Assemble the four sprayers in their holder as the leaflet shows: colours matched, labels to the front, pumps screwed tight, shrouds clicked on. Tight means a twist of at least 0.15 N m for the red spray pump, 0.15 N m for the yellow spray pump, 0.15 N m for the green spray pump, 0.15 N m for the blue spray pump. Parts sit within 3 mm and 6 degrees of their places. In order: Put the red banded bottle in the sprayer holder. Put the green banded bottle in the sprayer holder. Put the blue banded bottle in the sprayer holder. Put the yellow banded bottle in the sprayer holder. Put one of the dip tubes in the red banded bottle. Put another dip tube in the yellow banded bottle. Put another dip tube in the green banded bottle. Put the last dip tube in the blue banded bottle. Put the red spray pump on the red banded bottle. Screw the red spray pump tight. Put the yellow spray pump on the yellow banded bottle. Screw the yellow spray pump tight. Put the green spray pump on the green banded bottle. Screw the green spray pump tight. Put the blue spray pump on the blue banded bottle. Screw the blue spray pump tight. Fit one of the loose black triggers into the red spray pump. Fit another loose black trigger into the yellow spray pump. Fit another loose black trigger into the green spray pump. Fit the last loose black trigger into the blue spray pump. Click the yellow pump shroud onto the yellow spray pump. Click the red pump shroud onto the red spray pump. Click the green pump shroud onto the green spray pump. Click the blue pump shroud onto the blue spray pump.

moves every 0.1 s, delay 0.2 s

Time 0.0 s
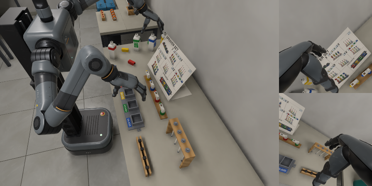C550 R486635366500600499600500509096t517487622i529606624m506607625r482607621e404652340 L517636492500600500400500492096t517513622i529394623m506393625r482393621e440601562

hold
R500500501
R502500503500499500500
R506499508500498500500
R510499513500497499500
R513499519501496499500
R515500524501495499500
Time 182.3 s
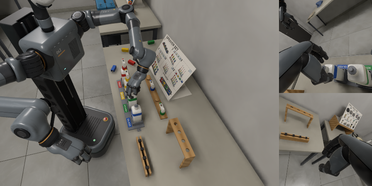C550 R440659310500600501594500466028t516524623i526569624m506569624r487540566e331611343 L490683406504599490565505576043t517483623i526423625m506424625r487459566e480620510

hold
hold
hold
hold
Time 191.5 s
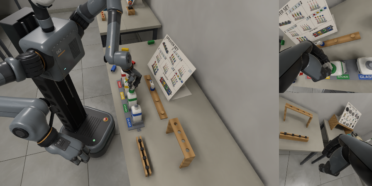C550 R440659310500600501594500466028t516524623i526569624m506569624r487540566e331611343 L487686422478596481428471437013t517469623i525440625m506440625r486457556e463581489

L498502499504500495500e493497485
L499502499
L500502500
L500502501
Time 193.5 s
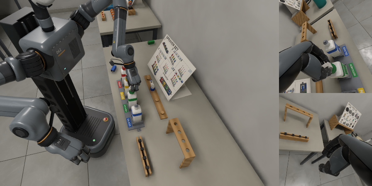C550 R440658310500600501594500466028t516524623i526569624m506569624r487540566e331610343 L486687420494599514456485588013t517469623i525440625m506440625r486457556e467585509

L499502500500532500500e518535520
L499502502500532500500e519544522
L499502502500536500500e517547516
L499502501500543500500
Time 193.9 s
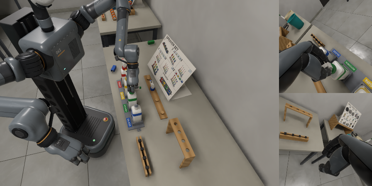C550 R440659310500600501594500466028t516524623i526569624m506569624r487540566e331610343 L486687420503599515503485599013t517469623i525440625m506441625r486457556e471592513

L499502501500546501500
L499502501500543501500
L499502501500535500500e506515484
L499501501500525500500
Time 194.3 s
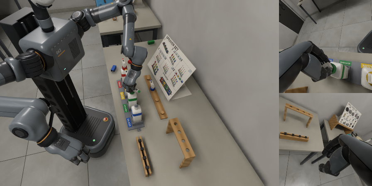C550 R440659310500600501594500466028t516524623i526569624m506569624r487540566e331611343 L485687421511599510561485578013t517469623i525440625m506441625r486457556e477609516

L500501501501514500500
L500502500501505500500
hold
L500501500500500500500
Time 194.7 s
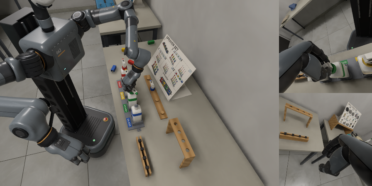C550 R440659310500600501594500466028t516524623i526569624m506569624r487540566e331611343 L485687421514599506582485555013t517469623i525440625m506441625r486457556e479614511

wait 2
Lt501487496i499509497m500508496
L500500500t500499500i500501500m500501500
L501495500t500501500i500499500m500499500
L501488500500499500500t500501500i500498500m500498500
L500483500501492500500t500501500i500498500m500498500
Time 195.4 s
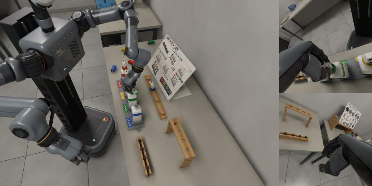C550 R440659310500600501594500466028t516524623i526569624m506569624r487540566e331611343 L485687421514599506583485554014t517470623i525440625m506440625r486457556e479614511

L500483500501482499500t500502500i500497500m500498500e495483509
L501489500501468499500t500508500i501490499m500491499r500501504e493479514
L501496500501456499500t500509500i501489499m500489499r500501505e491478516
L501500500501451500500t500506500i501492499r500501505e489474513
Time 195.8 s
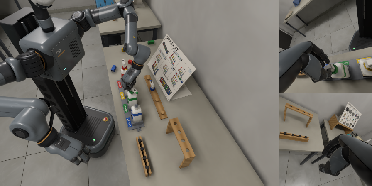C550 R440659310500600501594500466028t516524623i526569624m506569624r487540566e331611343 L485681421514599509574484565019t517472623i525437625m506437625r486457556e478610513

L501500499501451500500t500502500m500496500r500501506e486468505
L501499499501453500500r500501505
L501499500501456500500r500501505e487471495
L502500500501457500500
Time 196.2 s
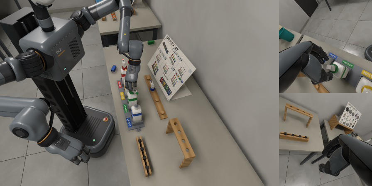C550 R440659310500600501594500466028t516524623i526569624m506569624r487540566e331610343 L486680421504598518514482597037t517480623i526427624m506427624r487459562e473598518

L502501501501455500500
L502501501501453500500
L502500500500450500500e497491484
L502500501500449501500
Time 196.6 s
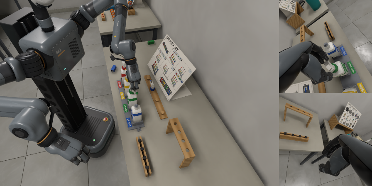C550 R440659310500600501594500466028t516524623i526569624m506569624r487540566e331610343 L486680421490598518450480584037t517480623i526427624m506427624r487460567e468588515

L502500501501449502500e497492475
L501500501501449502500
L501500502501448501500e496495472
L501500502500449501500
